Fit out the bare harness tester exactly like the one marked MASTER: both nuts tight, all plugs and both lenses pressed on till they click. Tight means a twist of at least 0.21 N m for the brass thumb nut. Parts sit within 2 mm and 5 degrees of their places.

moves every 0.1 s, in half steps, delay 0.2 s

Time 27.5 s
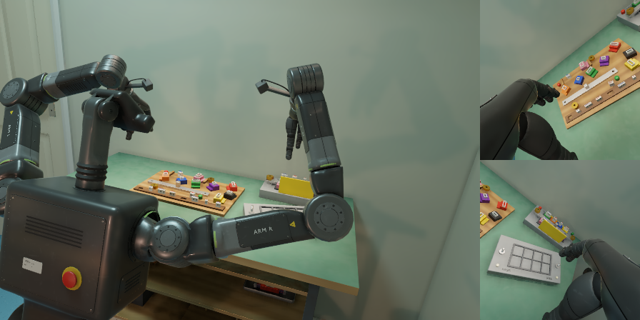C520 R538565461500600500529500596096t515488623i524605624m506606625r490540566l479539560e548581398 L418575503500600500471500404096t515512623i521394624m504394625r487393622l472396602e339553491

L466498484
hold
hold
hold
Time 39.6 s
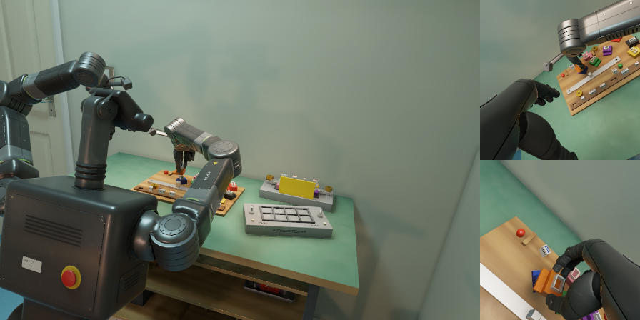C520 R448627561500600501518499598032t515523624i524570625m507570625r490541558l479540553e495582475 L408574498500600500471500404096t515512623i521394624m504394625r487393622l472396602e329555488

R620486426497536501500r500501499e586486443
R622486426497536501500t502523494i499489497m500490496l500501499e581488440
R622490426498536499500t502525493i499487497m500488496r500501499e574490435
R622492426498536499500t502526492e573498432
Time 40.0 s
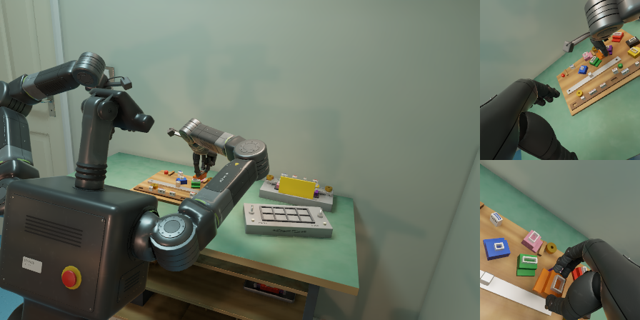C520 R471624547500600501543499590033t515522624i523570625m506570625r490542557l478541551e513577464 L408574498500600500471500404096t515512623i521394624m504394625r487393622l472396602e329555488

R619492428498536499500t503527492e568500429
R620492426498536499500e561502428
R620494426498536499500e558508427
R621496428498538499500e551508427
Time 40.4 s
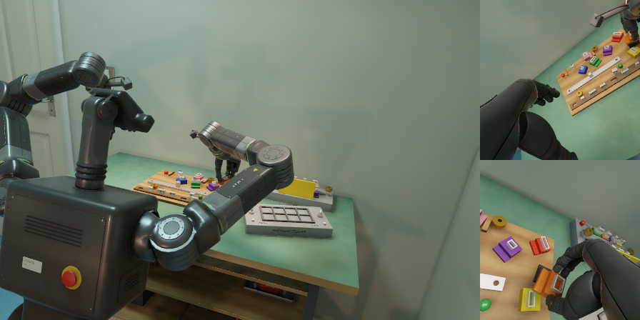C520 R494622533500600501564499577032t515523624i523570626m507570625r490543556l478542551e528576450 L408574498500600500471500404096t515512623i521394624m504394625r487393622l472396602e329555488

R619500428498538499500t502525492
R619500428498538499500
R619502428498538499500
R616504429500540500500e532522435
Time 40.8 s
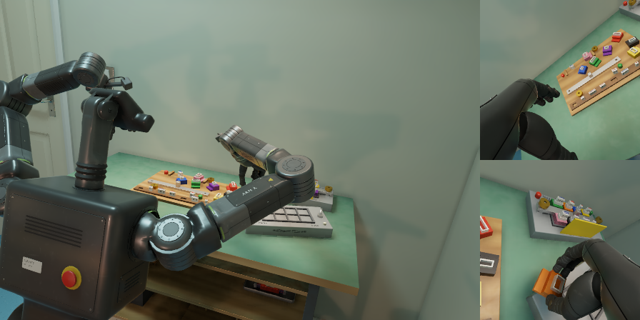C520 R518622518500600501581500558032t515523624i523570626m507570625r490543556l478542551e539577435 L408574498500600500471500404096t515512623i521394624m504394625r487393622l472396602e329555488

R614510430500544500500e526520439
R606514434498546499500e519520452
R587522446498546499500e513520469
R557532465499538497500e507514487
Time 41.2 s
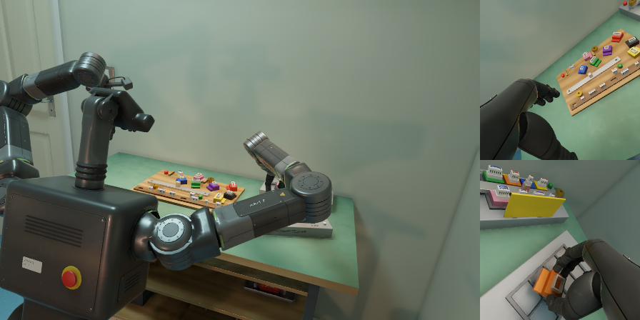C520 R542623504499600501594500533032t515523624i524570626m507570625r490543556l478542551e546582421 L408574498500600500471500404096t515512623i521394624m504394625r487393622l472396602e329555488

R530530481501528498500
R509516493
R499502496
R496498499
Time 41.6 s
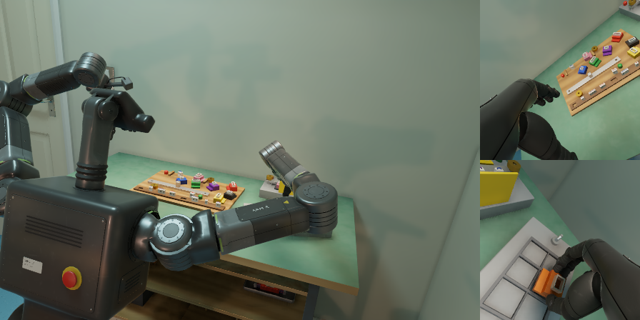C520 R555629496500600500600500507032t515523624i524570626m507570625r490543556l478542551e548585417 L408574498500600500471500404096t515512623i521394624m504394625r487393622l472396602e329555488

hold
hold
hold
hold
R496496501
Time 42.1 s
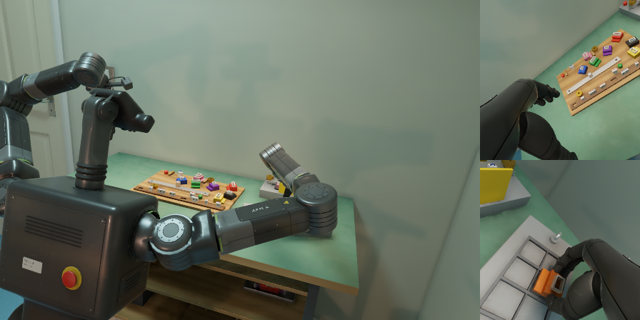C520 R555630496500600500600500506032t515523624i524570626m507570625r490543556l478542551e548586417 L408574498500600500471500404096t515512623i521394624m504394625r487393622l472396602e329555488

hold
hold
R496498499
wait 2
R499500497501502498500
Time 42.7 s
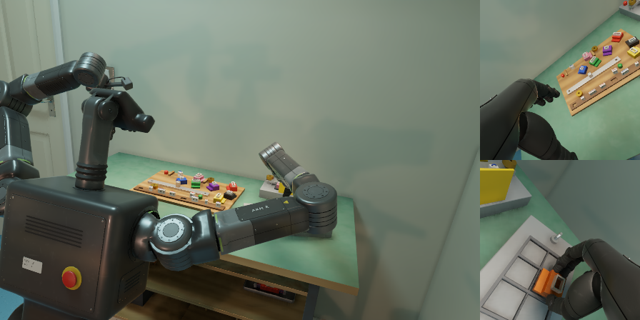C520 R555630496500600500600500506032t515523624i524570626m507570625r490543556l478542551e548586417 L408574498500600500471500404096t515512623i521394624m504394625r487393622l472396602e329555488

R499506496503502499500
R499510496503502499500
R499510497t502522494i499488497m499489497
R498510499t501509498i500495499m500495499
R498508499t500499500i500501500m500501500
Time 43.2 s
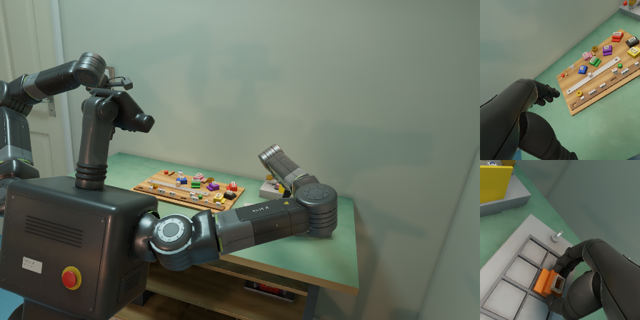C520 R555632496501600501600499505032t515523624i524570626m507570625r490543556l478542551e548586417 L408574498500600500471500404096t515512623i521394624m504394625r487393622l472396602e329555488

Rt500499500
Rt500499500i500502500m500502500
Rt500498500i500502500m500502500
Rt500497500i500504500m500504500
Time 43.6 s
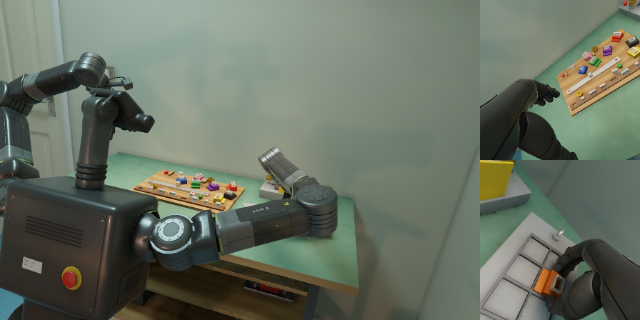C520 R555633496501600502600499504036t515521624i524572626m507572626r490543556l478542551e548587417 L408574498500600500471500404096t515512623i521394624m504394625r487393622l472396602e329555488

Rt500497500m500503500
R496488501t500499500i500501500m500501500r500499502l500499502
R492464504t500501500r500499504l500499503
R477448522500498500500r500497505l501498506
R451452555500496500500r500499506l500499504
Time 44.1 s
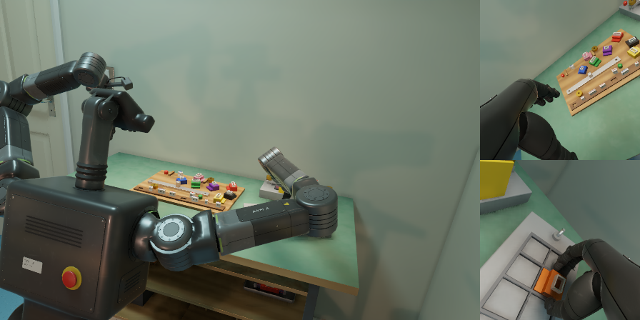C520 R555633496501600502600499504042t515518624i524576626m507576626r490542556l478542551e548587417 L408574498500600500471500404096t515512623i521394624m504394625r487393622l472396602e329555488

R425468586500494500500e459462592
R411482602500494500500r500500504l500500502
R408488605500494500500
R408496605500494500500r500500502
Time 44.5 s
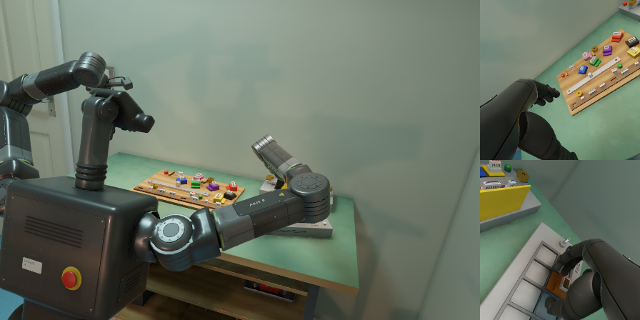C520 R547625506500600501600500507040t515519624i524575626m507575626r490540563l478540556e544582427 L408574498500600500471500404096t515512623i521394624m504394625r487393622l472396602e329555488

R408500605500494500500l501500502e420492607
R408504605500494500500e410498604
R408508605500494500500e401506599
R408514605502494501500l500499501e392516595
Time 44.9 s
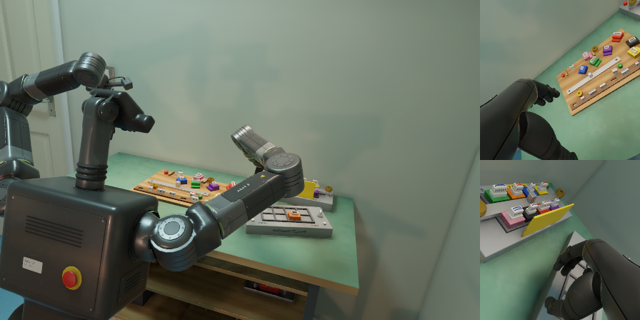C520 R529625527500600500599500511040t515519624i524575626m507575626r490540565l478540558e530579449 L408574498500600500471500404096t515512623i521394624m504394625r487393622l472396602e329555488

R411516602502494501500
R417520598501494498500
R431528582501494498500
R453538554
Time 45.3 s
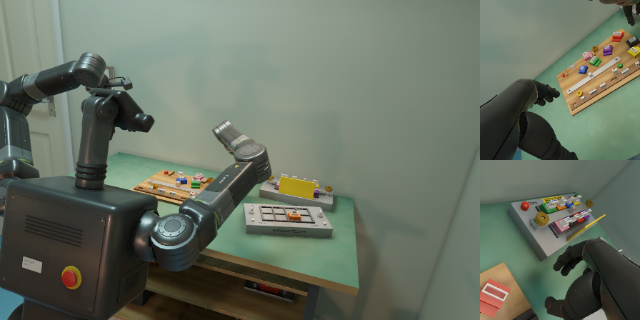C520 R511627549499600500599501515040t515519624i524575626m507575626r490540566l479539560e509581468 L408574498500600500471500404096t515512623i521394624m504394625r487393622l472396602e329555488

R475536527
R495520509502498501500
hold
R503498497
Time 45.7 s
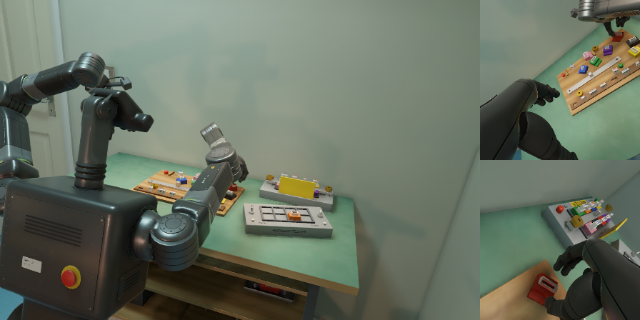C520 R500634561500600499599500517040t515519624i524575626m507575626r490540566l479539560e491589478 L408574498500600500471500404096t515512623i521394624m504394625r487393622l472396602e329555488

hold
hold
hold
hold
R504498495
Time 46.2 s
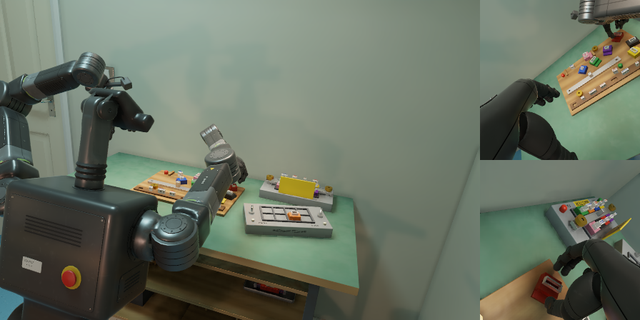C520 R500635562500600500598500518040t515519624i524575626m507575626r490540566l479539560e490589479 L408574498500600500471500404096t515512623i521394624m504394625r487393622l472396602e329555488

hold
hold
hold
R501510496
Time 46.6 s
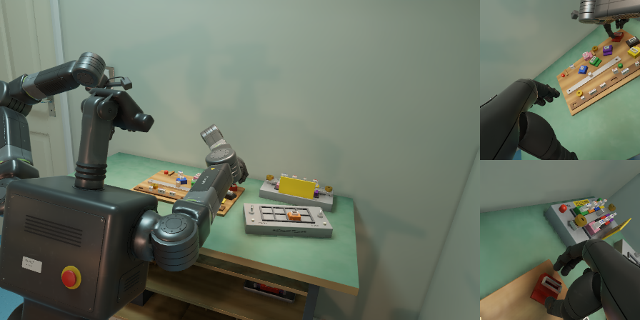C520 R501635562500600500598500518040t515519624i524575626m507575626r490540566l479539560e491589478 L408574498500600500471500404096t515512623i521394624m504394625r487393622l472396602e329555488

R504522495501500498500
R504526495
R501518496t500502501i500496500m500497500
R501510496t500508501i500494500m500491500
R499506496t500510500i500494500m500492500
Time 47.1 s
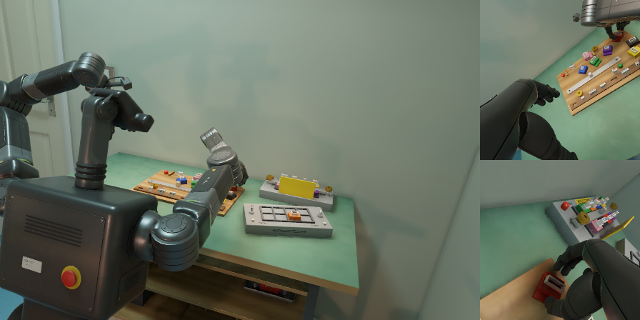C520 R501639562500600500598500518040t515519624i524575626m507575626r490540566l479539560e492591478 L408574498500600500471500404096t515512623i521394624m504394625r487393622l472396602e329555488

Rt500506500i500494500
R501498498t500502499i500498499m500499499
R501498498t501516496i499492498m499492497r500500499l500501498
Rt503531489i498486496m499485494r500500497l501500497
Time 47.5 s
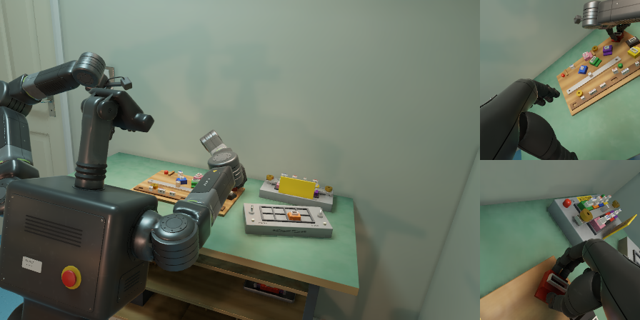C520 R501641561500600500598500518028t515526625i524569626m507568626r490540566l479539560e493592478 L408574498500600500471500404096t515512623i521394624m504394625r487393622l472396602e329555488

Rt505540482i498481494m499481492
R503484492500494500500i498481493r500500497l501501497
R508462488500484500500i497480493m499480492r500500497l501500497
R521446476500470500500t504535485i497481494m499481492e568456463
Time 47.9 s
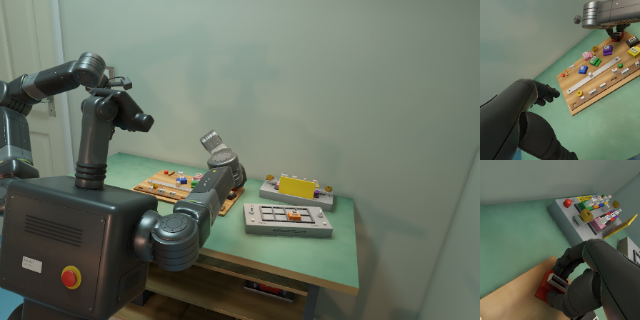C520 R501641562500600500598500518024t515528624i524567625m506567625r490540563l479539557e493592479 L408574498500600500471500404096t515512623i521394624m504394625r487393622l472396602e329555488

R537448456500456500500t504532487i497483495m499482493r500500497l500500498e604450441
R552454438499448502500t503528489i499485495m500486494r500500497l500500498e625460421
R564460421499440502500t502524491i499487496m499487495l500500498e635470399
R576466406499436502500t502521493i499488497m499489496r499501498l500501498e640488375
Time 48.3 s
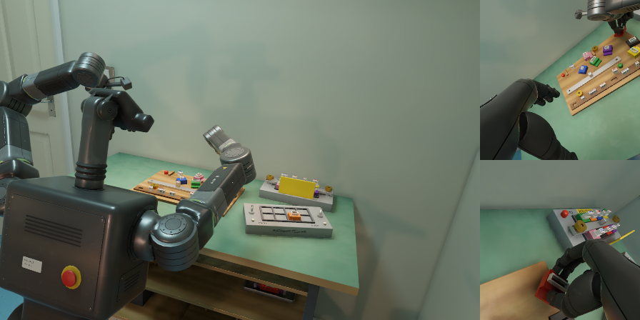C520 R504633557501600500593499536024t515528624i524567625m506567625r491540560l479539554e505584472 L408574498500600500471500404096t515512623i521394624m504394625r487393622l472396602e329555488

R584472396499434502500i498490497r499501498e629500363
R587476393499434502500
R587484393499432502500t502522493i498489497m500488496r500501499l500501499
R586492395500432500500t502524492i499487496m500487495
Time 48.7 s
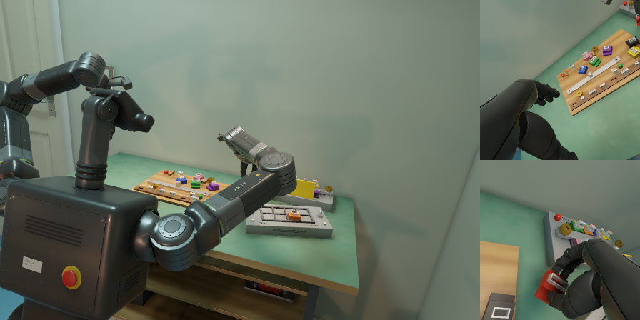C520 R518626540501600500570500571024t515528624i524567625m506567625r490541558l479540552e532581448 L408574498500600500471500404096t515512623i521394624m504394625r487393622l472396602e328555488

R584498400500430500500t503528490i499486496m500486494r500502499l500501499
R578506407500428500500m499485494
R556520431500438500500i498486496
R534532457500452500500
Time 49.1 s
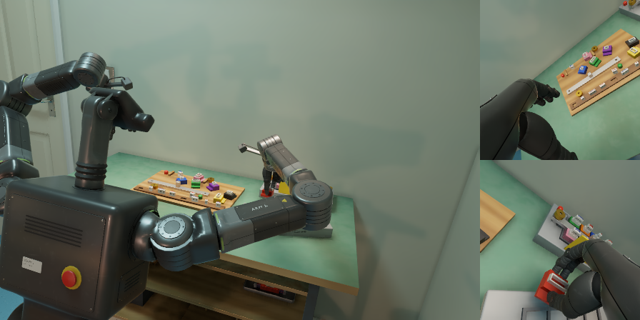C520 R535625519501600500530500595024t515528624i524567625m507567625r490542556l478541551e548589420 L408574498500600500471500404096t515512623i521394624m504394625r487393622l472396602e328555488

R513528481500470500500
hold
hold
hold
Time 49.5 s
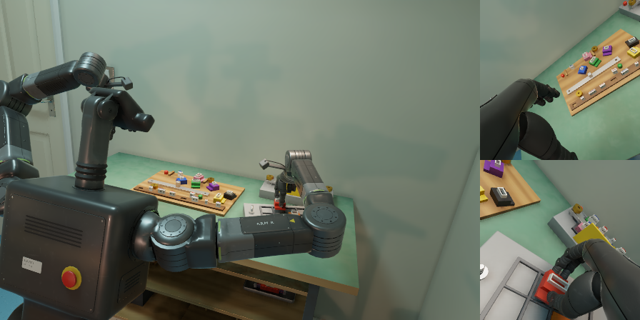C520 R544630509500600501496499600024t515528624i524567625m506567625r490543556l478542551e551595408 L408574498500600500471500404096t515512623i521394624m504394625r487393622l472396602e328555488

hold
Rt502527491m500486495
hold
R496498501498500499500
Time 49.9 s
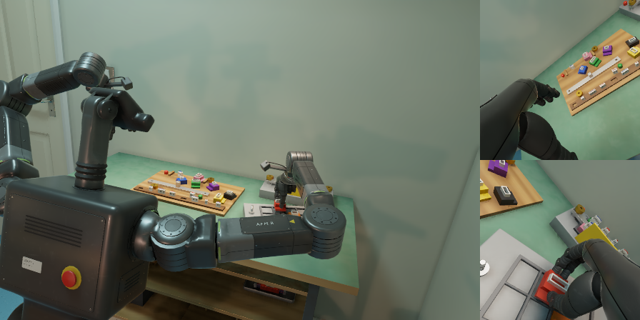C520 R544630509500600501495499600024t515528624i524567625m506567625r490543556l478542551e551595408 L408574498500600500471500404096t515512623i521394624m504394625r487393622l472396602e328555488

hold
R496496501t502525492i498488497m499487495
Ri498489497m499488495
Rt502524492
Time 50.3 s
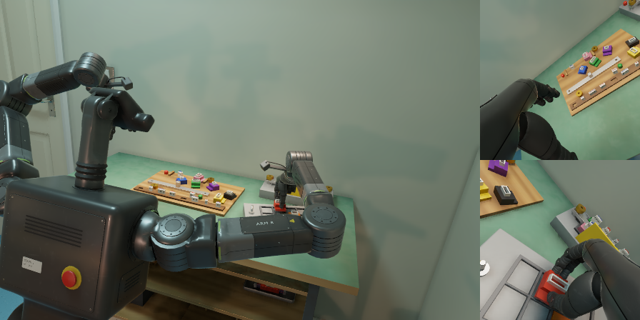C520 R544630509500600500495500600024t515527624i524566625m507566625r490543556l478542551e551595409 L408574498500600500471500404096t515512623i521394624m504394625r487393622l472396602e328555488

Rt502523493
R496498499i499489497m499489496
R496504499502498501500
R498510499504498501500
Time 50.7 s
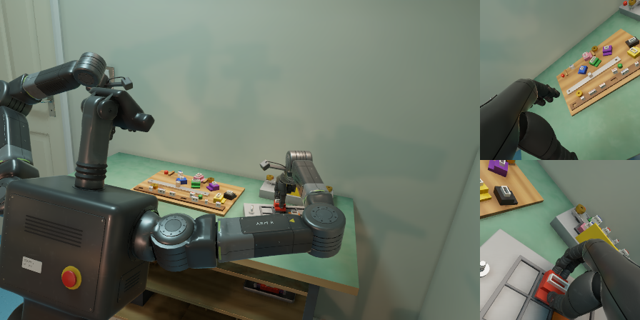C520 R544630509500600500495500600024t515527624i523567625m506566625r490543556l478542551e551595409 L408574498500600500471500404096t515512623i521394624m504394625r487393622l472396602e329555488

R498512499
R498510499t501515496i499493498m500493497
R498508499t500502500i500499500m500499500
R498506499t500499500i500501500m500501500
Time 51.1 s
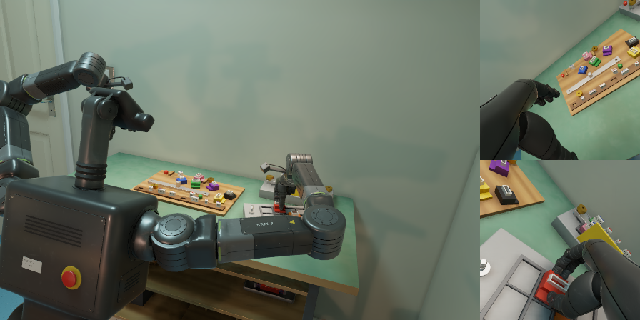C520 R543632510499600501494499600024t515527624i524567625m506566625r490543556l478542551e551596408 L408574498500600500471500404096t515512623i521394624m504394625r487393622l472396602e329555488

Rt500499500i500502500m500501500
Rt500499500i500502500m500502500
Rt500498500i500503500m500503500
Rt500496500i500503500m500504500
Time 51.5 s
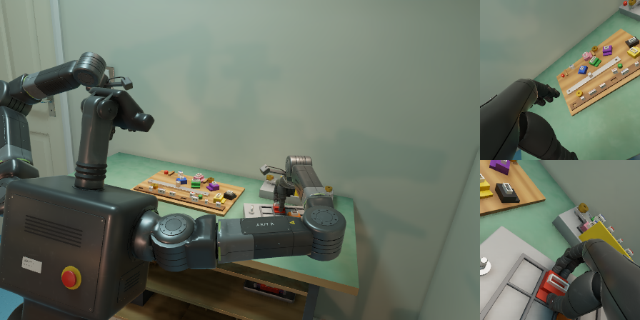C520 R543634510500600502494498600029t514525625i524569626m506568626r490543556l478542551e551597408 L408574498500600500471500404096t515512623i521394624m504394625r487393622l472396602e328555488

Rt500495500m500502500
R499496497i500500499
R496478501500506500500t501493500i500503500m500503500r500498503l500499501e499486502
R490454505500512500500t501496500r500498506l501498505
R461448526501526498500t501499500r500500505l500498504
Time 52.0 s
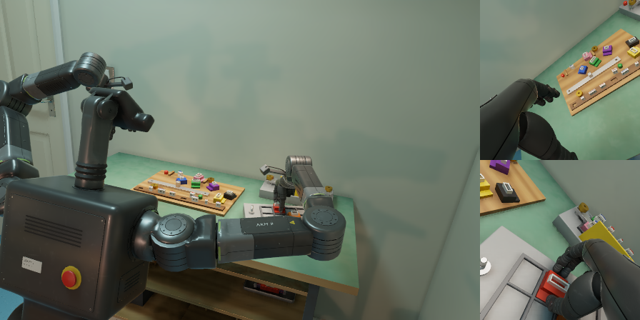C520 R543634510499600501494499600035t514521625i524571625m506572626r490543556l478542551e551597408 L408574498500600500471500404096t515512623i521394624m504394625r487393622l472396602e328555488

R428458553501538498500t500501500r500499503
R402474573498546499500r500500502l501498503
R394486579498544499500t500501500r500500502e461452609
R392494583500542500500r500501503e449452614
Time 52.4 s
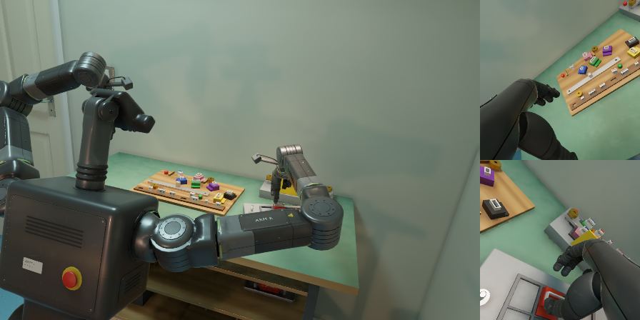C520 R537626515500600501510499599041t515518625i524574626m506574626r490542561l478540555e549591414 L408574498500600500471500404096t515512623i521394624m504394625r487393622l472396602e329555488

R392496583500542500500r500500502l500500502e435456619
R393502581500540500500r500500502e421470621
R391506580500540500500e409474618
R391510580502540501500r500499501l500501501
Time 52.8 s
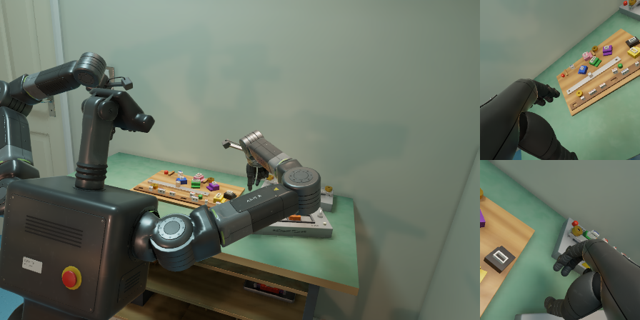C520 R516625532500600500539500592040t515519625i524574626m506575626r490541564l479538558e540582436 L408574498500600500471500404096t515512623i521394624m504394625r487393622l472396602e329555488

R394512579501542498500r500499501
R399520575500542500500
R407526571500542500500
R433534551502538501500
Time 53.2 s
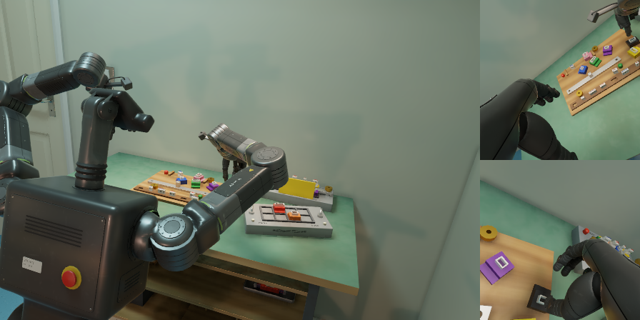C520 R495627548500600500563500578040t515519625i524574626m506575626r490541566l479539559e520579460 L408574498500600500471500404096t515512623i521394624m504394625r487393622l472396602e329555488

R458538530503530499500e421522542
R484526509503518499500
R496510501
hold
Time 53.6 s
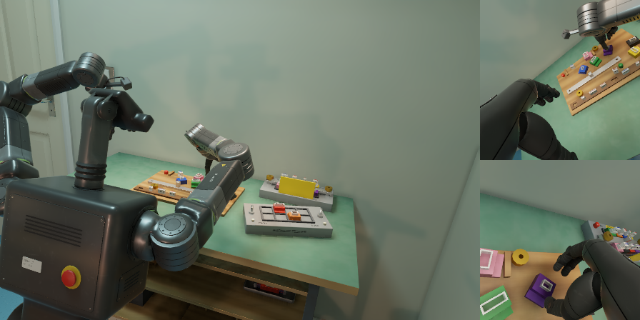C520 R481634559500600500581500559040t515519625i524574626m506575626r490540566l479539559e499583474 L408574498500600500471500404096t515512623i521394624m504394625r487393622l472396602e329555488

hold
hold
R501498498
hold
R503498497
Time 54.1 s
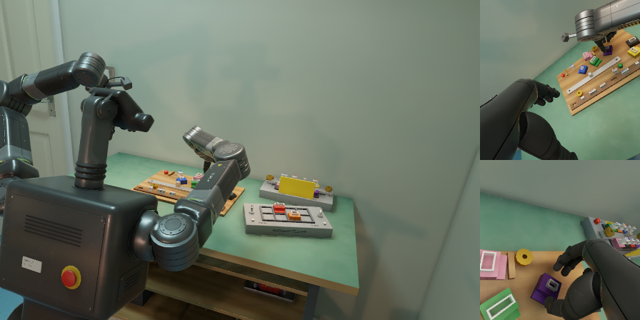C520 R480635560500600500583500556040t515519625i524574626m506575626r490540566l479539559e497584475 L408574498500600500471500404096t515512623i521394624m504394625r487393622l472396602e329555488

hold
R503498497
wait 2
R501510496
R501520496
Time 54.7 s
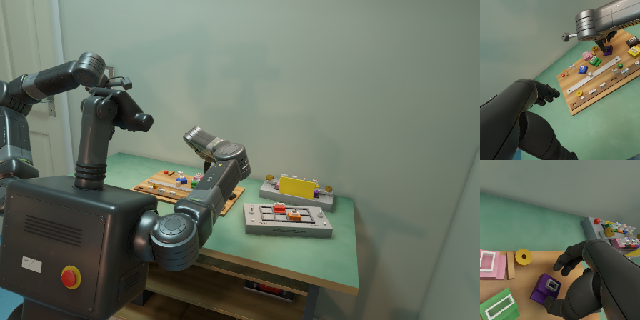C520 R481635560500600500583500556040t515519625i524574626m506575626r490540566l479539559e498584475 L408574498500600500471500404096t515512623i521394624m504394625r487393622l472396602e328555488

R501524496
R501518498t500503500i500497500m500497500
R501512498t500509500i500494500m500494500
R501506498t500506500
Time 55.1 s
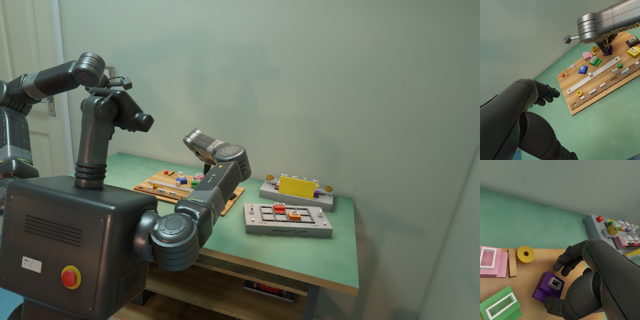C520 R481639560500600500583500556040t515519625i524574626m506575626r490540566l479539559e498585475 L408574498500600500471500404096t515512623i521394624m504394625r487393622l472396602e328555488

Rt500505500i500494500m500494500
Rt500505500i500494500m500494500
Rt501514496i499493498m500493497r500500499l500500499
Rt503529489i498487495m500488494r500500497l501500498
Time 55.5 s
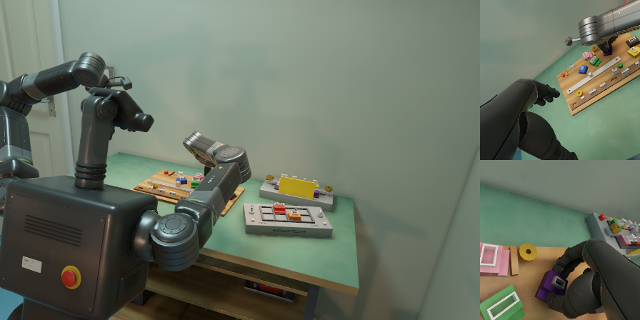C520 R481641560500600500583500556028t515525625i524569626m506569626r490540566l479539559e498586475 L408574498500600500471500404096t515512623i521394624m504394625r487393622l472396602e328555488

Rt504537484i498484494m499484492l501500497
R504484495500496500500t503533486m499485494r500500497
R510460489500486500500t504535484i498481493m499483492r500500497l501501497
R532440469500474500500t504536484r500500497
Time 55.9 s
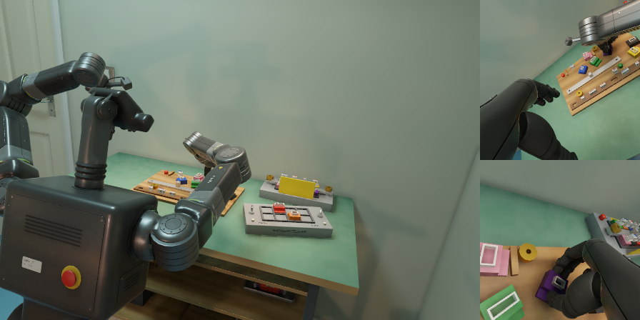C520 R481641560500600500583500556024t516528624i524567625m506567625r490540564l479539558e498586475 L408574498500600500471500404096t515512623i521394624m504394625r487393622l472396602e329555488

R559438440499460502500t504534485i497482494m500483493r500500497l500500498e602460434
R584448417499454502500t503532486i497483494m500484493r500500497l500500498
R597460405500452500500t503531487i497484495m500485494l500500498
R601470400500452500500t503530488m499486494r500501497l500501498
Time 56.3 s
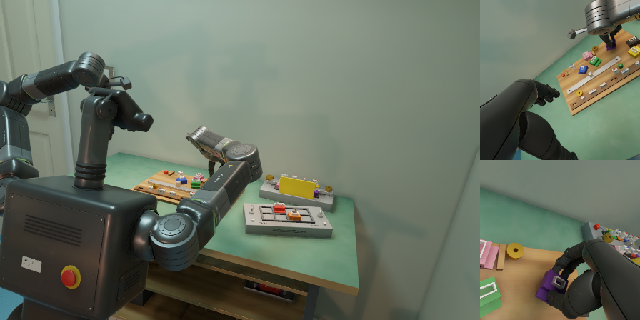C520 R486632554500600500572500569024t516528624i524567625m506567625r490540560l479540555e510581468 L408574498500600500471500404096t515512623i521394624m504394625r487393622l472396602e328555488

R604476399500452500500i498485495e614516371
R604482399499452502500t503529488l500501499e599526365
R602490398497454501500m500486495r499501499l500501499e581536367
R599496401498452499500e565544370
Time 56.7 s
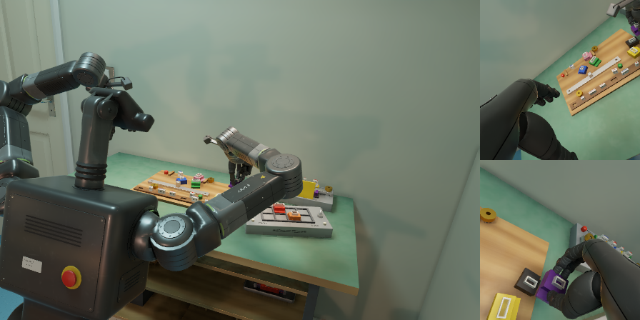C520 R506625535500600501546499589024t516528624i523567625m506567625r490541557l479540552e535580444 L408574498500600500471500404096t515512623i521394624m504394625r487393622l472396602e328555488

R595504404500450500500e550548378
R578518424500454500500m500486494r500502499l500501500e532542405
R552530450500462500500
R524530475500474500500t502528489
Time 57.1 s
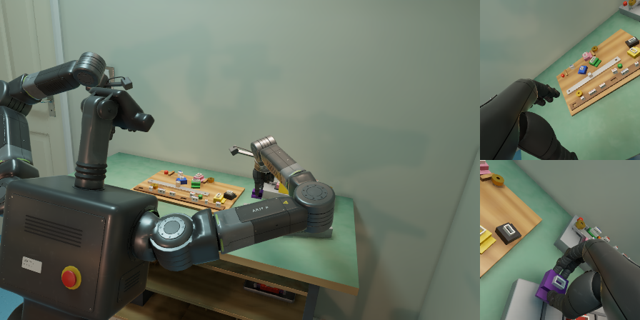C520 R525625516500600500515500599024t516528624i523567625m506567625r490542556l478541551e548588418 L408574498500600500471500404096t515512623i521394624m504394625r487393622l472396602e328555488

R508516490498486499500
hold
hold
hold
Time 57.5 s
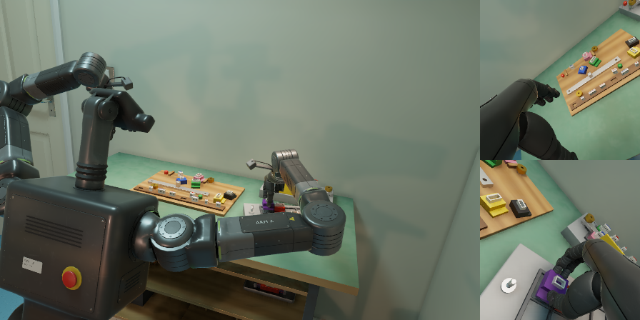C520 R533630509500600500495500600024t515528624i523567625m506567625r490543556l478542551e550594409 L408574498500600500471500404096t515512623i521394624m504394625r487393622l472396602e329555488

hold
hold
R496496501
R494496500
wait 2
